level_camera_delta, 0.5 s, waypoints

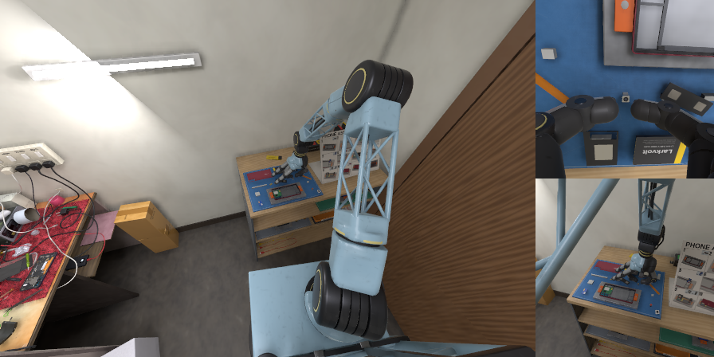R 160 818 730, -7 100 -2, -96 -7 -28, 12, tips 0 -19 157, 30 124 158, 0 16 160, -30 124 157. Camera 851, 0 75 66, 100 0 0

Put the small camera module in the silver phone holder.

R497513500500500501501t500500500i500501499m500500500r500500501
